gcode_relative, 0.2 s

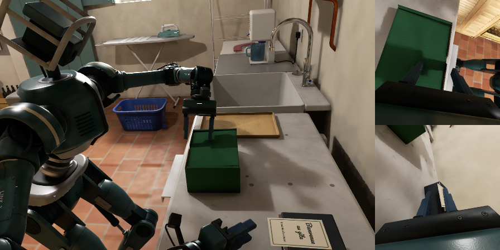R 611 -336 86, 69 71 -17, 25 -1 97, 27. L 461 32 108, -5 -57 -82, -100 -2 8, 70. Base. Camera 600 -767 554, -19 88 -44, 98 16 -9

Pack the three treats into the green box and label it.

T1 G91 G1 X13.6 Y2.5 Z-3.8
T2 G91 G1 X9.4 Y5.9 Z18.9 A-0.5 B-0.4 C1.5 S30.1
